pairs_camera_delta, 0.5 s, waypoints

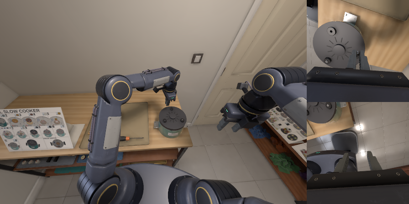R 295 103 407, 0 68 74, 99 8 -7, 48. L 94 9 695, 0 68 74, -25 -71 66, 8. Base. Camera 1592, 0 -68 -74

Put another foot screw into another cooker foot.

R: position x=+0 y=+0 z=+0 | L: position x=+41 y=+3 z=+16 rotation rx=+0.0 ry=+0.6 rz=+0.7 grip=-8 | base forward=+0 left=+0 turn_left=+0.0
